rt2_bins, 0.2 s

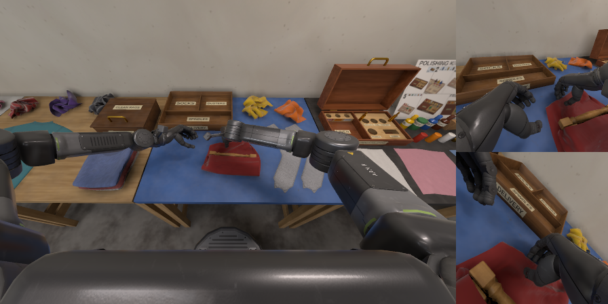R 549 12 19, 0 0 -100, 98 20 0, 19, tips 15 30 124, 21 64 125, 4 64 125, -12 64 122, -28 67 109. L 510 159 81, -1 -67 -74, -100 8 -6, 39, tips 15 -20 124, 21 -74 125, 4 -74 125, -13 -75 121, -27 -77 109. Base. Head 0 54. Camera 68 2 624, 58 0 -82, 0 -100 0

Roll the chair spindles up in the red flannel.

0 128 128 127 128 128 128 205 128 128 128 128 128 128 128 128 128 128 128 128 128 128 128 128 128 128 128 128 128 151 128 128 128 128 128 128 128 128 128 128 128 128 128 128 128 128 128 128 128 128
